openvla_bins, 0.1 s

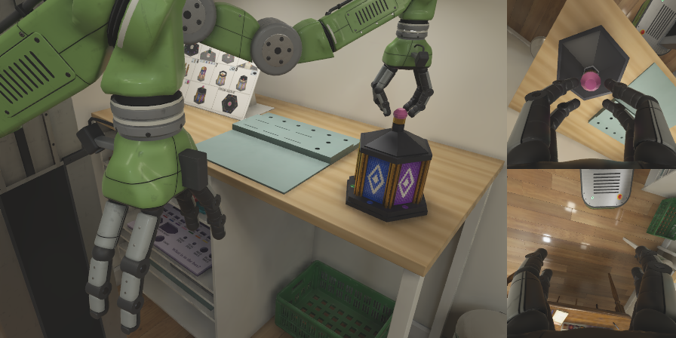R -91 96 410, -1 89 46, 45 -41 79, 126, tips 18 -74 147, 18 74 147, -18 74 147, -18 -74 147. L 317 -135 868, -1 89 47, -100 -3 4, 36, tips 18 26 146, 18 -26 146, -18 -26 146, -18 26 146. Base. Camera 501, 1 -89 -46

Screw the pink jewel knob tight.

128 128 128 128 128 128 255 128 128 128 128 128 128 128 128 128 128 128 128 125 128 127 129 96 111 74 128 128 128 128 128 128 128 128 128 128 128 128 128 128 128
